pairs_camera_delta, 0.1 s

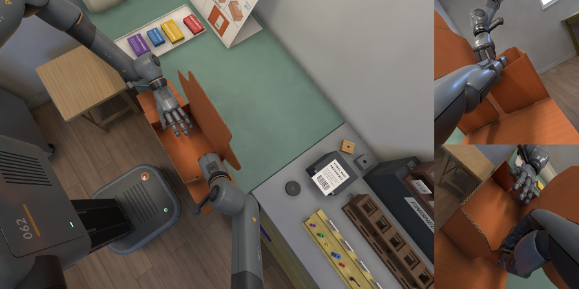R -22 83 757, 9 17 98, -44 -88 19, 0, tips 16 37 122, 24 49 123, 6 53 125, -13 57 121. L -175 -82 837, 10 67 74, -57 -57 59, 28, tips 58 -103 75, 33 -142 96, 6 -153 102, -22 -144 97. Base. Camera 1595, 6 -23 -97

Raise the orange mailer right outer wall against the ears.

R: position x=+1 y=-1 z=+0 rotation rx=+0.0 ry=+0.1 rz=+0.1 thumb thumb_x=+0 thumb_y=-2 thumb_z=+0 index index_x=+0 index_y=+2 index_z=+0 middle middle_x=+0 middle_y=+1 middle_z=+0 ring ring_x=+0 ring_y=+2 ring_z=+0 | L: position x=-3 y=+3 z=+12 rotation rx=+0.8 ry=+0.2 rz=+0.0 grip=-1 thumb thumb_x=-2 thumb_y=-1 thumb_z=+0 middle middle_x=+0 middle_y=-1 middle_z=+0 ring ring_x=+1 ring_y=+1 ring_z=+0 | base forward=+0 left=+0 turn_left=+0.0
